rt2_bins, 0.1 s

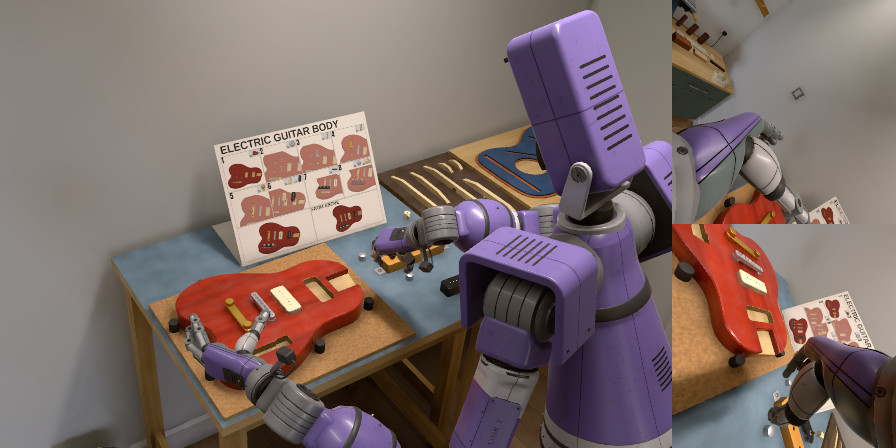R 482 -89 108, 14 -37 -92, 94 34 0, 31, tips 15 15 124, 15 78 126, 6 43 74, -10 40 66. L 430 432 309, 72 -70 1, -69 -71 12, 96, tips 15 12 123, 21 -106 124, 4 -106 125, -13 -107 122. Base. Camera -307 1029 1181, 53 -62 -58, -73 -68 5

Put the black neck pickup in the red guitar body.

0 122 117 127 128 128 114 174 128 128 128 128 128 128 128 128 128 128 128 128 128 128 128 128 128 128 0 128 128 128 128 128 128 128 128 128 128 128 128 128 128 128
